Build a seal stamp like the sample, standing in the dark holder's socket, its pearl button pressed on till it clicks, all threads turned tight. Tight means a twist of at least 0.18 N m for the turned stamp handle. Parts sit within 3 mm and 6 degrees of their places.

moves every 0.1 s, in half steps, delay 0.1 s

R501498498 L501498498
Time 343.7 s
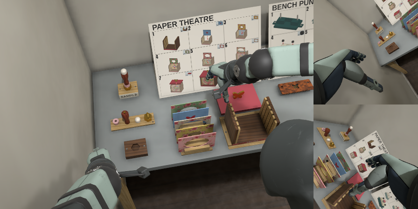C555 R532690394500600499459501591081t513490603i518589604m503590605r489590602e598608345 L455688331500600500541500409081t513510603i518411604m503411605r489410602e462590258

hold
Li501500500r500509501
Lm501500500r500536496
Li502500500m502500500r502554473
Lr502544457
Lr502521462
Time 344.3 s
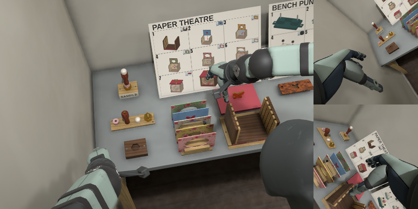C555 R532690394500600499459501591081t513490603i518589604m503590605r489590602e598608345 L455688331500600500541500409081t513510603i519411604m504411605r489447597e462590258

hold
hold
R501496498 Lr500499496
R502480496
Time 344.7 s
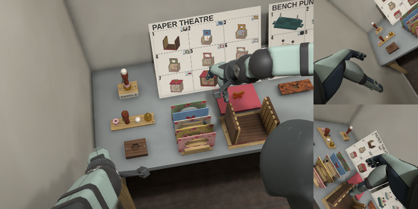C555 R532690394500600499459501591081t513490603i518589604m503590605r489590602e598608345 L455688331500600500541500409081t513511603i520411604m505411605r491468559e462590258

R502462496
R502452496
R501454498
R499470497
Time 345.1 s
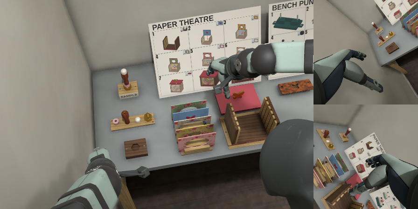C555 R532684394500600499459501591081t513490603i518589604m503590605r489590602e599605342 L455688331500600500541500409081t513511603i520411604m505411605r491466556e462590258

L501500498
hold
hold
hold
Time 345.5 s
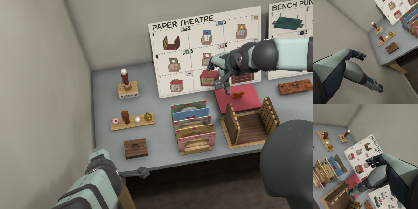C555 R532680394500600499459501591081t513490603i518589604m503590605r489590602e599604341 L455688331500600500541500409081t513511603i520411604m505411605r491466556e462590258

hold
R502498496
R502496496
hold
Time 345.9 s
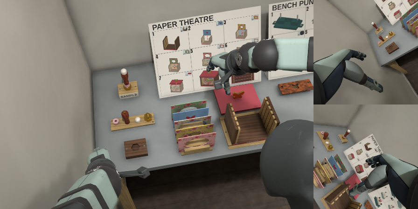C555 R532680394500600499459501591081t513490603i518589604m503590605r489590602e599604341 L456688331500600500541500409081t513511603i520411604m505411605r491466556e462590258

R502498496
hold
hold
B501497501
B505489503
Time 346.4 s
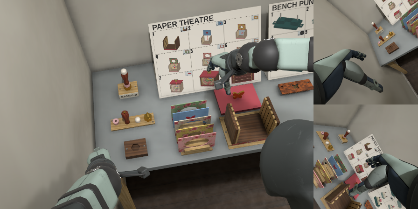C555 R532680393500600499459501591081t513490603i518589604m503590605r489590602e599604341 L456688331500600500541500409081t513511603i520411604m505411605r491466556e462590258

B511478506
B517466509
B521456512
B525449514
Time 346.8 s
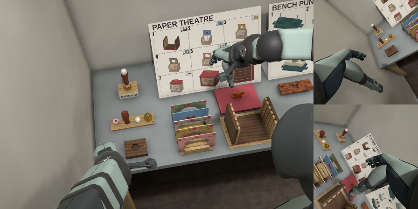C555 R536679402500600500457501590081t513490603i518589604m503590605r489590602e604604349 L461688338500600501543501410081t513511603i520411604m505411605r491466556e469590265

B527445515
B528443516
B527444516
B525447515
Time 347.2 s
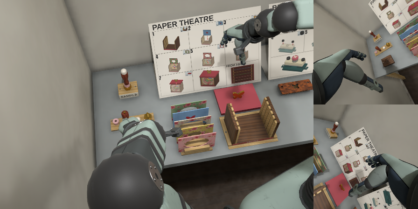C555 R547680422500600499453501588081t513490603i518589604m503590605r489590602e616604371 L475688355500600500547500412081t513511603i520411604m505411605r491466556e484590281

B522454513
B518462510
B513473507
B508485504
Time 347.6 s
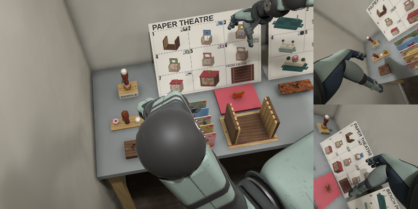C555 R555680439500600499450501586081t513490603i518589604m503590605r489590602e626604391 L485688369499600500550500414081t513511603i520411604m505411605r491466556e498590295

hold
hold
hold
hold
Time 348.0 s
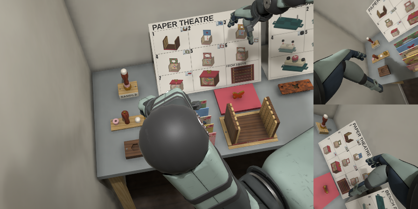C555 R555679439500600499449501586081t513490603i518589604m503590605r489590602e627603395 L485688369500600500551500414081t513511603i520411604m505411605r491466556e500590298

hold
hold
hold
hold
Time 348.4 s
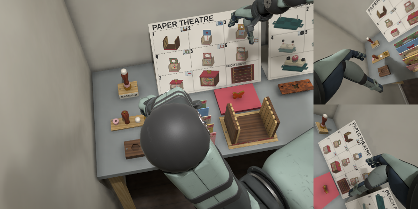C555 R555680440500600499449501586081t513490603i518589604m503590605r489590602e627604395 L486688370500600500551500414081t513511603i520411604m505411605r491466556e500590298

hold
R500500496 L500500496
R501510498e496512502 L501510498e498512503
R502522501e496524502 L502522501e498524503
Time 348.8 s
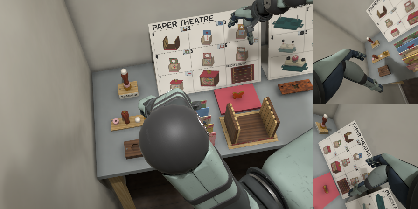C555 R555680440500600499449501586081t513490603i518589604m503590605r489590602e627604395 L485688370500600500551501414081t513511603i520411604m505411605r491466556e500590298

R502534501e497536501 L502534501e501536503
R501542498e499544502 L501542498e500542504
R502550497e497548505 L500552496e495546509
R502550497e497546505 L501550498e494546510
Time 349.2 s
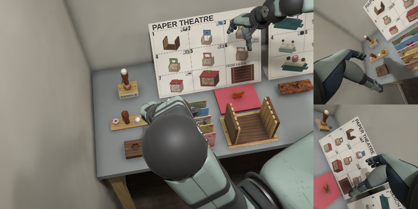C555 R555688440500600499449501586081t513490603i518589604m503590605r489590602e627611395 L485697370500600500551500414081t513511603i520411604m505411605r491466556e500597299

R501544498e496544502 L501544498e497544505
R501540498e497544501 L501540498e499542502
R502540497e497544501 L502540497e499542502
R502540497e497544501 L501540498e498542503
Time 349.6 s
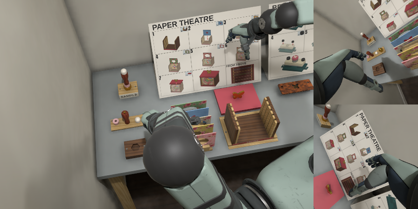C555 R555698440500600499449501586081t513490603i518589604m503590605r489590602e627620395 L485707370500600500551500414081t513511603i520411604m505411605r491466556e499606300

R501540498e496542502 L501540498e498542503
R501538498e497542501 L501538498e499542502
R501542498e496544502 L501540498e498542503
R501540498e496542502 L501540498e498542503
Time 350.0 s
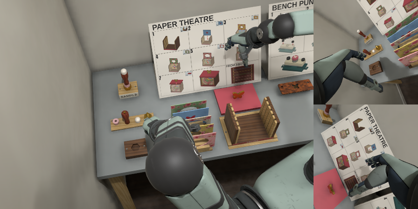C555 R555707440500600499449501586081t513490603i518589604m503590605r489590602e627629395 L486716370500600500551500414081t513511603i520411604m505411605r491466556e499615300

R501538498e497542501 L501538498e499542502
R501538498e497542501 L501540498e499542502
R501538498e497542501 L501540498e499542502
R501538498e497542501 L501540498e499542502
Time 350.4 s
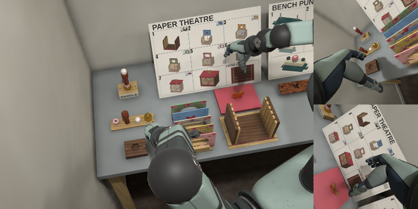C555 R555716440500600499449501586081t513490603i518589604m503590605r489590602e627638395 L486725370500600500551500414081t513511603i520411604m505411605r491466556e499624300

R501532498e498540499 L501532498e502540497
R501522498e499534497 L501522498e505534491
R501510498
hold
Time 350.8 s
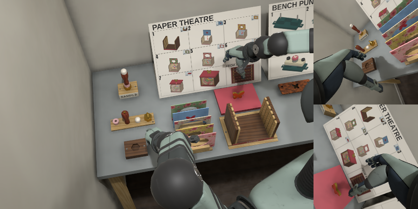C555 R555723440500600499449501586081t513490603i518589604m503590605r489590602e627646395 L486731370500600500551500414081t513511603i520411604m505411605r491466556e500633299

L501500498
hold
hold
L497504512500502500500t500499500i500504501m500501500
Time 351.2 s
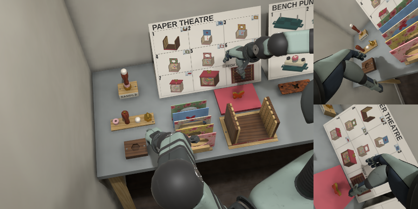C555 R555723440500600499449501586081t513490603i518589604m503590605r489590602e627646395 L486731370500600500551500414081t513511603i520411604m505411605r491466556e500633298

L491510532500506500500t500496501i500507501m500504500
L483518557500512500500t500493501i500510501m500508500
L478524578500516500500t500490501i500510500m500510500
L477528588500518500500t500489500i500510500m500511500
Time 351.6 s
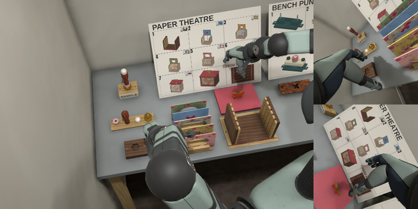C555 R555723440500600499449501586081t513490603i518589604m503590605r489590602e627647395 L483734379500600500545500411074t513505604i520420606m505416605r491466556e497635305

L476526590500518500500t500489500i500510500m500511500
R502498497 L476526590502518501500t500489500i500504500m500511500
L476526590503516499500t500494500i500504500m500505500
L478526586501516498500t500499500i500501500m500501500
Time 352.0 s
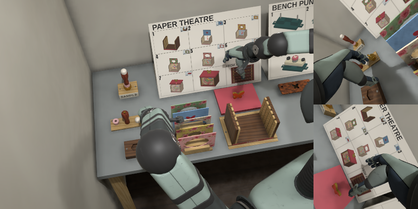C555 R555723440500600499449501586081t513490603i518589604m503590605r489590602e627646395 L477740399500600499533499406049t513492605i520430606m505430605r491466556e491643320

L480526579500516500500t500492499i500505499m500503499r500500499
L487522555502512501500t500499500i500501500m500502500
L492516530t500495500i500503500m500503500
L497506510502502501500t500502500i500499500m500500501
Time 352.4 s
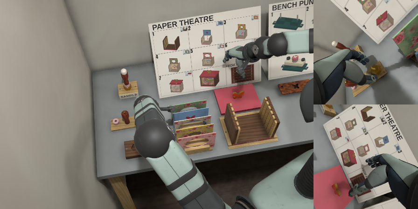C555 R555723440500600499449501586081t513490603i518589604m503590605r489590602e627646395 L473745414500600499524499403043t513488604i520433605m505432605r491466555e489653333

hold
hold
hold
hold
hold
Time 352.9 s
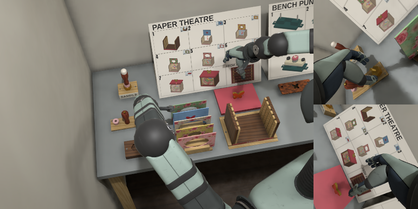C555 R555723440500600499449501586081t513490603i518589604m503590605r489590602e627646395 L473745414500600500524500403044t513489604i520432605m505432606r491466555e488655334

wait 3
L499508497500484500500t500496500i500504500m500504499
L497522498501468498500t500495500i500505500m500506499
L498530499501472498500
L501532498500484500500t500496500i500504500m500505500
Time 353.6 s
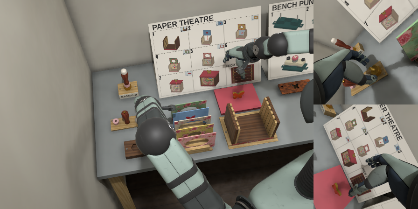C555 R555723440500600499449501586081t513490603i518589604m503590605r489590602e627646395 L473748414500600500535500406039t513487604i520435605m505435605r491466555e490655336

L501526498t500496500i500504500m500504500
L499516497i500504500m500504500
L499506497t500497500i500504500m500504500
Lt500496500i500504500m500504500
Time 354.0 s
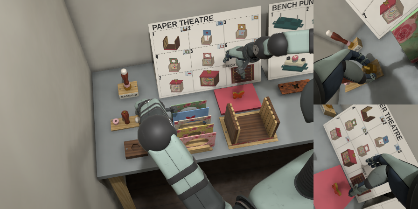C555 R555723440500600499449501586081t513490603i518589604m503590605r489590602e627646395 L473753415501600500541500409029t513482604i520440605m505441605r491466555e490658339

Li500504500m500504500
L501500498t499500500i500499500m500501500
Lt500493499i500502499m500503499
Lt501487497i499505499m500505498r500500498
L499498497t502483495i499508498m500507497
L499490495r500500497
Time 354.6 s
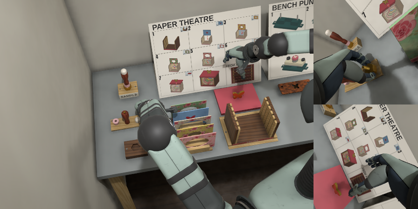C555 R555723440500600499449501586081t513490603i518589604m503590605r489590602e627646395 L473754414500600500541500409024t513480604i520443605m505443605r491466554e490659339

L496482486500502500500t501484496i499509498m500509497
L487472462500508500500r500500498
L479470437500516500500m499509497r500500498
L469476413502522501500r500500498
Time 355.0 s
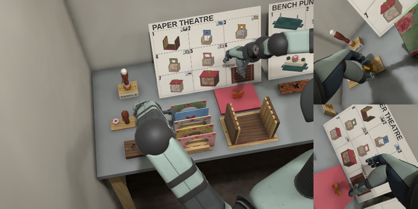C555 R555723440500600499449501586081t513490603i518589604m503590605r489590602e627646395 L471750409500600500537499407023t513479604i520444605m506444605r491466551e489656335

L466488399502526501500
L467496400501526498500t501483495m500508497r500499498
L472500412499522497500
L480504438500514500500
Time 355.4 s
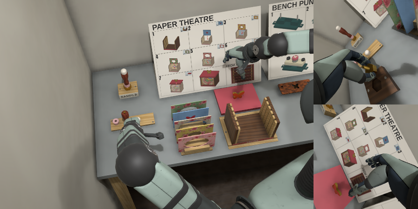C555 R555723440500600499449501586081t513490603i518589604m503590605r489590602e627646395 L464748389500600500520500402023t513480604i519444605m505444605r491466549e480651317

L490506464500508500500r500499498
L496504486
hold
hold
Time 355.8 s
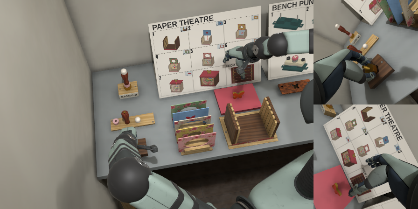C555 R555723440500600499449501586081t513490603i518589604m503590605r489590602e627646395 L461749383501600500514500401023t513479604i520444605m505444605r491465547e476651309

L503498499
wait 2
L503500499
L503504499
L504508498500498500500
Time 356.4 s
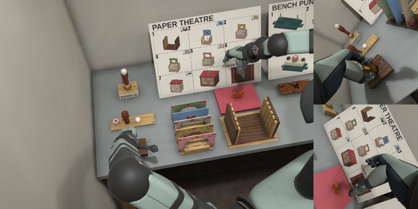C555 R555723440500600499449501586081t513490603i518589604m503590605r489590602e627646395 L461750383501600500515500401023t513479604i520444605m505444605r491465547e476651310

L502508497
L501508498
L501506498
L501506498
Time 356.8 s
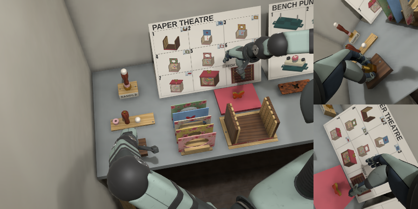C555 R555723440500600499449501586081t513490603i518589604m503590605r489590602e627646395 L462751383501600500515500401023t513479604i520444605m505444605r491465547e476652311

L501506498
hold
hold
R502498497
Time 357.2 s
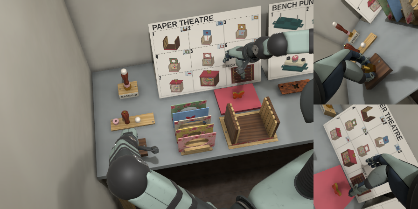C555 R555723440500600499449501586081t513490603i518589604m503590605r489590602e627646395 L462753383501600500515500401023t513479604i520443605m506444605r491465547e475653311

Lt501491498i500505499m500505499
Lt500499500i500501500m500501500
Lt500501500i500499500m500499500
hold
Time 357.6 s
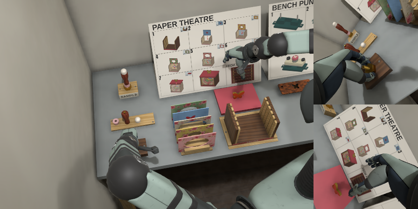C555 R555723440500600499449501586081t513490603i518589604m503590605r489590602e627646395 L462752383501600500515500401024t513480604i520443606m506443605r491465547e475653311

L501496498t500501500i500499500m500499500
Li500499500m500499500
L501492498t500504500i500495500m500496500
L500486500t500506500i500493500m500493500r500501504e501498494
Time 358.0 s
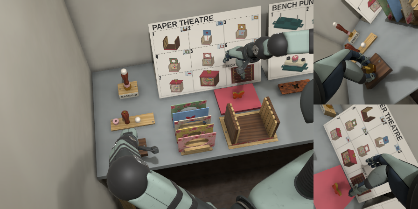C555 R555723440500600499449501586081t513490603i518589604m503590605r489590602e627646395 L462752383501600500515500401028t512481604i520441606m506441606r491465547e475653311

L492480507t500505500r500502505e499500497
L474478522r500501506e499504509
L456482537r500500505e495514525
L443490550499498502500e491526536
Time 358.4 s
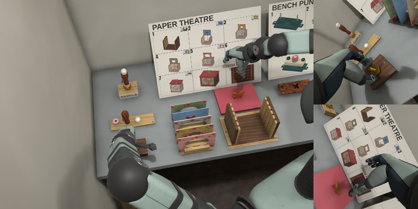C555 R555722440500600499449501586081t513490603i518589604m503590605r489590602e627646395 L459749385501600500515500401039t512487604i520435606m506435606r491466552e476652310

L442494561r500500502e491534548
L449494568
L462494575
L474496577
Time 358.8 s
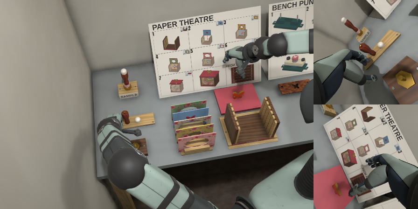C555 R555723440500600499449501586081t513490603i518589604m503590605r489590602e627646395 L447747397500600499516499401040t512487604i520434606m506434606r491466555e474659320

L481500565
L489504542502498501500
L496504519
L500502504
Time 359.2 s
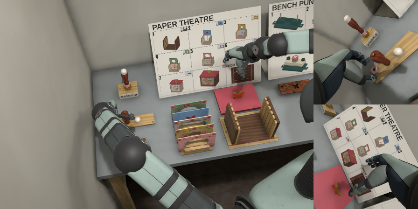C555 R555723440500600499449501586081t513490603i518589604m503590605r489590602e627646395 L442747411500600499517499401040t512487604i520434606m506434606r491466555e475667330

hold
hold
L501498498
L499502497t500497500i500504500m500504500
L498512496t500495500i500506500m500506500
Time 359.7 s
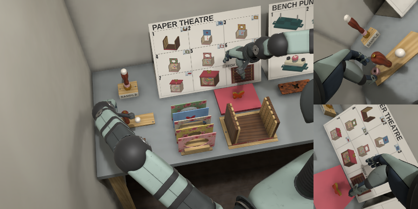C555 R555723440500600499449501586081t513490603i518589604m503590605r489590602e627646395 L442748412500600500517500402040t512487604i520434606m506434606r491466555e475668331

L498522496
L499528497t500496500i500506500m500506500
L501526498t500496500i500506500m500506500
L501520498t500496500i500506500m500506500
